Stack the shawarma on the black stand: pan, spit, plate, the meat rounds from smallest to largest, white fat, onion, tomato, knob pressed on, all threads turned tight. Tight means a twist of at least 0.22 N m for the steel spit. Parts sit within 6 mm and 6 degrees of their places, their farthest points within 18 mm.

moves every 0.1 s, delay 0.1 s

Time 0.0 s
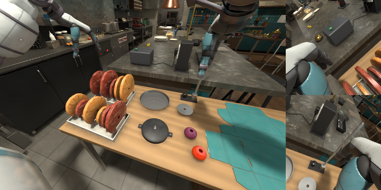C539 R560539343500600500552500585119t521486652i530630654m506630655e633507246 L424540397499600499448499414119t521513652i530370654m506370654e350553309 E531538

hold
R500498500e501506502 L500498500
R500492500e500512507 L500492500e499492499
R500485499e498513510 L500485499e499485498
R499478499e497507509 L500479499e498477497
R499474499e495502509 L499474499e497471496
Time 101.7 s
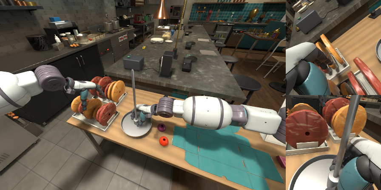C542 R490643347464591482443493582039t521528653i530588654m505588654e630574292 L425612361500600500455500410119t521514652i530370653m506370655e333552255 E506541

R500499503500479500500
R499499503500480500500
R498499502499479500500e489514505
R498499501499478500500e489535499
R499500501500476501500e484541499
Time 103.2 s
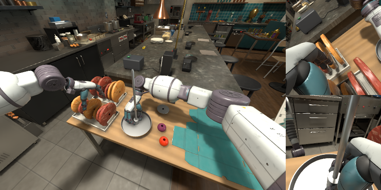C542 R490643347523592467420498440030t522530654i530580655m505582654e583576317 L425612361500600500455500410119t521514652i530370653m506370655e333552255 E506541

Ri500498500m500496500
R501500501500499499500t500501500i500500499m500496500
Ri500498499m500501500
R501500501500502500500t501506499i500494499m501499499
R501500501500511500500t501511498i499491498m501497499
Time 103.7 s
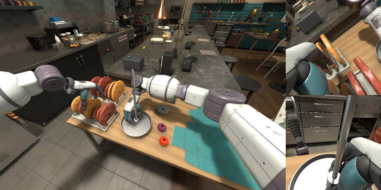C542 R490643347525591468422500438029t521530653i530580655m505580654e580575318 L425612361500600500455500410119t521514652i530370653m506370655e333552255 E506541

R502501501500521500500t501514497i499489497m500495498e528502491
R503501501500532500500
R503501501500538500500i500489497
R504500501500541500500t501514497e555501476
R504500501500542500500e555496474
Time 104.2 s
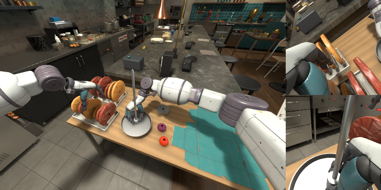C542 R490643348508591460402501481026t521532653i530578655m505579654e595577313 L425612361500600500455500411119t521514652i530370653m506370655e333552255 E506541

R504501500501543501500t502513497e553493473
R504501500501542501500e547489475
R503501499501537501500e537480482
R502501499500531501500e527475489
R502501499500528501500
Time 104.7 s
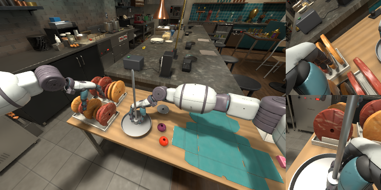C541 R490643348481592465413501549026t521532653i531578655m505579654e619571302 L424612361500600500455500411119t521514652i530370653m506370655e333552255 E506541

R502501498500526501500e517496488
R501501497500526500500e515521481
R501501498500526500500e512541476
R501501498501528500500e508546475
R501501497501531500500
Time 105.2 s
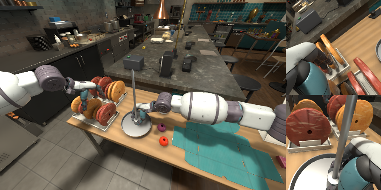C542 R490643348465591479449501586026t520532653i531578655m505579654e628579292 L424612361500600500455500411119t521514652i530370653m506370655e333552255 E506541

R501501497501534500500
R501501497500537500500
R500501497500540500500t504513497m501496499e478542494
R500501497500542499500
R499501497501542499500e459538507
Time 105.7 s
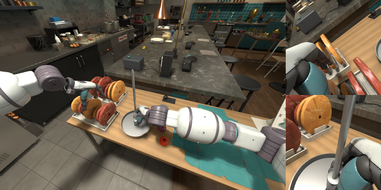C542 R490643348459591502506501600026t521532653i531578655m506579654e624595286 L424612361500600500455500410119t521514652i530370653m506370655e333552255 E506541

R498501497500542499500e451532513
R498501498500541499500e448524517
R498501498500536498500
R498501498500527498500
R498501499499515498500e475510506
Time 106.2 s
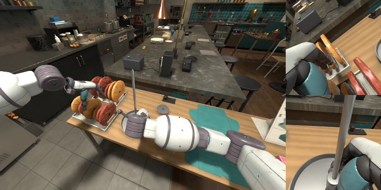C542 R491643348470591529571500571026t521532653i531577655m506578654e598613291 L425612361500600500455500410119t521514652i530370653m506370655e333552255 E506541

hold
R499501500500501499500
hold
hold
hold
hold
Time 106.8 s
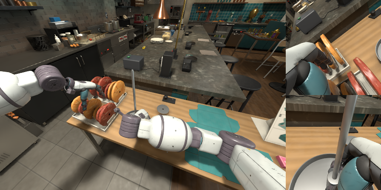C542 R491643348473591530574500567026t521532653i531577655m506578654e596613292 L425612361500600500455500410119t521514652i530370653m506370655e333552255 E506541

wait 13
Rt504514498i499489497m500497500
hold
hold
R499501501t503509498i499493498m500498499
Rt500502499i500498499m500499499
Rt500499500i501500500m500501500
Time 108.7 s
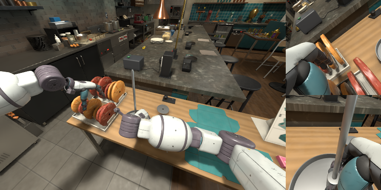C542 R491643348473591530574500567027t521531653i531578655m506579654e595613292 L425612361500600500455500410119t521514652i530370653m506370655e333552255 E506541

Ri500501500
Rt500499500m500501500
Ri500501500m500501500
Rt500496500i500504500m500504500
Rt500495500i500509500m500509500
Rt500497500
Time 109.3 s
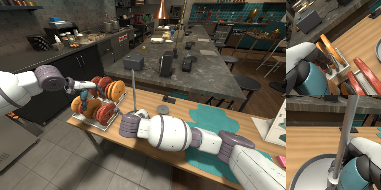C542 R490643348473591530574500567034t521528653i531582655m506583654e595613292 L425612361500600500455500411119t521514652i530370653m506370655e333552255 E506541

Rt501500500i499504500m500504500
Rt500502500
Rt500502500m500499500
R501499500500497500500
R501500501501487499500
R501500501501477499500e533481497
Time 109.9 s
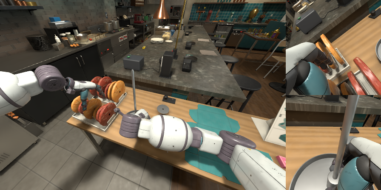C542 R491643348472591529572500570039t521528653i530588655m506588654e596613292 L425612361500600500455500411119t521514652i530370653m506370655e333552255 E506541

R501500501502467499500
R501499501502461499500e552467490
R502499502502458500500e552463489
R501499502502458501500e548460490
R501500502501458502500
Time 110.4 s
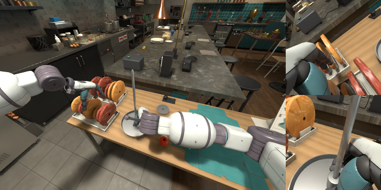C542 R490644348462592508510495599039t521528653i530587655m506588654e621596288 L424612361500600500455500411119t521514652i530370653m506370655e333552255 E506541

R500498502500458502500
R500499502499461502500e519451509
R500498502499464502500
R500498503499470501500
R500498503500475501500
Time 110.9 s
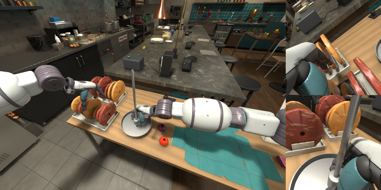C542 R490644347463592484450495587039t521528653i530587655m506588654e629577291 L425612361500600500455500410119t521514652i530370653m506370655e333552255 E506541

R500499502500478501500
R500499502499479501500
R499499503499479500500e489495510
R498499503500478500500e490522502
R498500501500478500500e488539498
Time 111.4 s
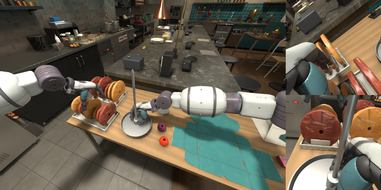C542 R490643348472592471421495561039t521528653i530587655m506588654e625562300 L425612361500600500455500410119t521514652i530370653m506370655e333552255 E506541

R498500500499476500500e483543499
R499500501499469500500
R497500501500462500500
R496499502500459500500
R495500500500459498500t500502500i500496500m500498500
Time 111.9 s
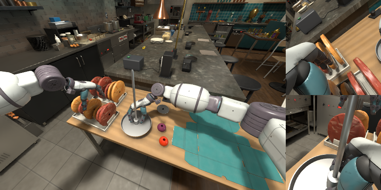C542 R490643348493591460400495504039t521528653i530587655m506588654e608581305 L425612361500600500455500410119t521514652i530370653m506370655e333552255 E506541

R496500500500458497500t500505500i500493500m500495500
R496500500501459496500i500493499e441489529
R497500499501464496500t500504500i500493499m500495500e448486524
R498500500502472496500t500499500i500494500m500495500
R499499500501484497500i500501500m500495500
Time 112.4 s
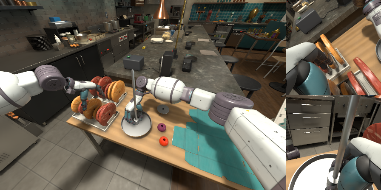C542 R490643347521592466418498442029t522531654i530579655m506581654e583577317 L425612361500600500455500410119t521514652i530370653m506370655e334552255 E506541

Ri500501500m500495500
Rm500498500
Rt500507499i500494499
Rt500512498i500491498m500497498
R501501501501502499500t501516497i500488497m501495498
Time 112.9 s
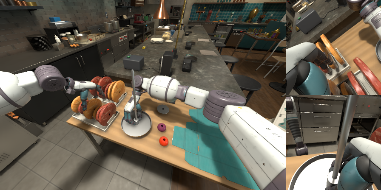C542 R490643347525591468421499438027t522532653i530579655m505579655e581577318 L425612361500600500455500411119t521514652i530370653m506370655e333552255 E506541

R501500501500511499500t501514497m501495498
R502500501500522500500t501514497m501494498
R503501502500533500500t501512497i499491497e543504484
R503501501500539500500t501514497i499490497m500494498
R503500501500541501500i499489497e555502475
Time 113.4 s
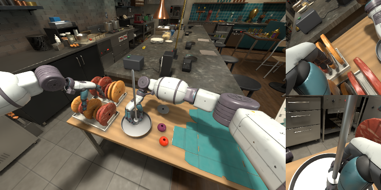C542 R490643348514591461405501469026t522532653i530578655m506579655e590578314 L425612361500600500455500411119t521514652i530370653m506370655e333552255 E506541

R504500501501542501500
R504501500501542501500
R503501500500541501500e546490475
R503501500500537501500
R503501499500532501500
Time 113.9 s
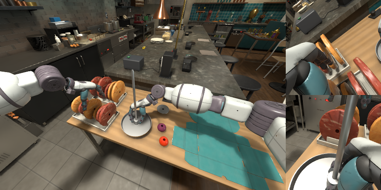C541 R490643348482591463411501546026t521532653i530578655m506579655e619575300 L424612361500600500455500411119t521514652i530370653m506370655e333552255 E506541

R502501499500529500500t502515496
R502501498500528500500e518510482
R502501498501529500500e514534475
R502501498501530500500
R501501498501532500500
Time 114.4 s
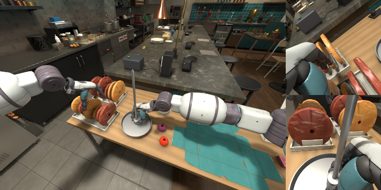C542 R490643348468591476441501581026t521532653i530578655m506579655e627578293 L425612361500600500455500411119t521514652i530370653m506370655e333552255 E506541

R501501497500534500500
R501501497500537500500
R501501497500540500500
R500501497501542499500
R500501497501542499500e460539503
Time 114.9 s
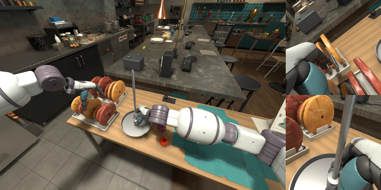C542 R490643348459591503510501600026t521532653i530578655m506579655e620603283 L424612361500600500455500411119t521514652i530370653m506370655e333552255 E506541

R499501497500542499500
R498501498500541499500t503515497e449525516
R498501498499537498500
R498501498499530498500e454517513
R498501499500519498500
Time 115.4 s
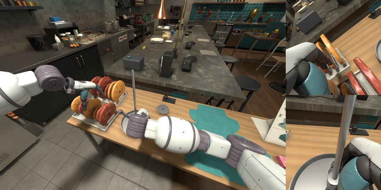C542 R491643348468591527566501575026t521531653i530577655m506578654e602614287 L425612361500600500455500410119t521514652i530370653m506370655e333552255 E506541

hold
hold
hold
hold
hold
Rt504516496m500496498
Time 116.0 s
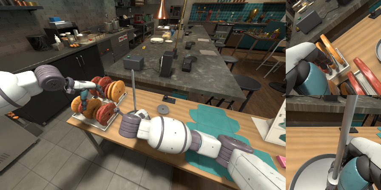C542 R491643348473591531574500567026t521531653i530577655m506578654e594617289 L425612361500600500455500411119t521514652i530370653m506370655e333552255 E506541

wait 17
Rt503508499i500495499m500498500
Rt501500500i500499500m500499500
Rt500499500i500501500m500501500
hold
Rt500500499i500501500m500501500
R500500500t500499500i500501500m500502500
Rt500495500i500505500m500506500
Rt500495500i500509499m500508499
Rt500497500m500506500
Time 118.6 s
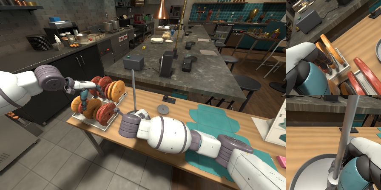C542 R490643348473591530574500567036t521527653i530582655m505584654e594617289 L425612361500600500455500411119t521514652i530370653m506370655e333552255 E506541

Rt500501500i500504500
Rt500503500
hold
R500500500500494500500
R500500500501484499500
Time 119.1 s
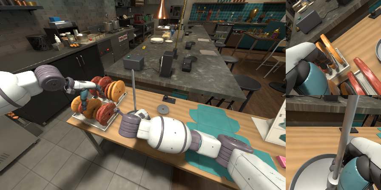C542 R490643348473591530574500568040t521528653i530588655m505588654e594617289 L425612361500600500455500411119t521514652i530370653m506370655e333552255 E506541

R501500501503474498500e538478496
R501500501504465498500
R502499501504460499500e555465491
R502500500503458500500
R501499501502458501500e548459491
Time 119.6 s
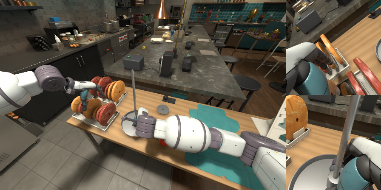C542 R490644348464592517527493596040t521528653i530588655m505588654e612606287 L425612361500600500455500411119t521514652i530370653m506370655e333552255 E506541

R501499502500458501500
R501498503500459501500e529451504
R500499503499462502500
R500498503499465502500e509446519
R500498502499471502500
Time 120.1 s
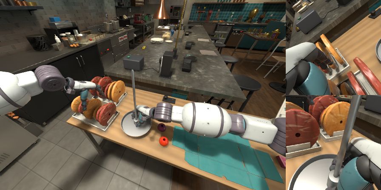C542 R490644347462592490458493590040t521528653i530588655m505588654e629584288 L424612361500600500455500410119t521514652i530370653m506370655e333552255 E506541

R500497503500477502500e495454521
R499499502499480501500
R500499503499481500500
R499500502500480500500e490497509
R499499502500479500500e491525501
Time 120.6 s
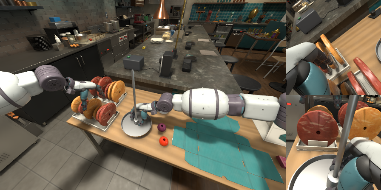C542 R490644348469591474423492564040t521528653i530588655m505588654e626563299 L425612361500600500455500410119t521514652i530370653m506370655e333552255 E506541

R499500501499479501500e489539497
R499499501499477501500e483542499
R498499501500470500500e472537507
R497501501500463499500
R496500501500459499500
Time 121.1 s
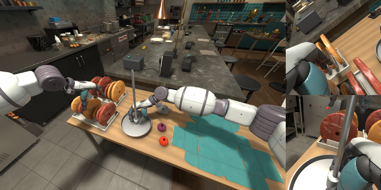C541 R490643348482591463404492527040t521528653i530588655m505588654e619579299 L424612361500600500455500410119t521514652i530370653m506370655e333552255 E506541

R496500501500458498500t500501500i500498500m501498500e445499532
R496500500501458496500t500504500i500494500m501495500e441490533
R496500500501460494500m500495500e440486531
R496499500502464494500t500504500i500494500m500495500e446486525
R497501499502471495500t500499500i500494500m500495500e456488518
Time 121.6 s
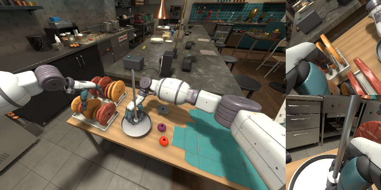C542 R490643347517591463413496451031t522531653i530582655m506583654e587579315 L425612361500600500455500410119t521514652i530370653m506370655e333552255 E506541

R498499500502482496500i500494500m500495500
R500500500i500499500m500495500
Rm500495500
Rt500504500i500495499m500500499
Rt500509499i499491498m500498499
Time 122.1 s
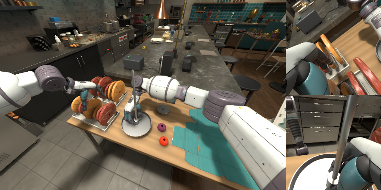C542 R490643347525591468422500438029t522529653i530579655m506578655e580577318 L425612361500600500455500411119t521514652i530370653m506370655e333552255 E506541

R501501501500502500500t501514497i499489497m500496498
R501501501500511500500t501514497i499489497m500495498
R502501502500521499500t501514497i500487497m500494498
R503501502500532500500e542504485
R503501502501538500500t501514497
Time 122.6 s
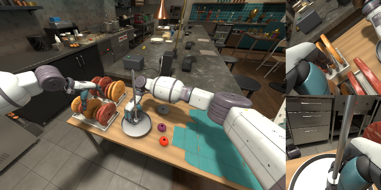C542 R490643347516591462408500461025t521531653i531577656m505578654e590578314 L425612361500600500455500411119t521514652i530370653m506370655e333552255 E506541

R504501501501541500500i499489496
R504501501500542500500e555501473
R504501501500543501500e553495473
R504501500500542501500e548490474
R504501499501537501500e539487479
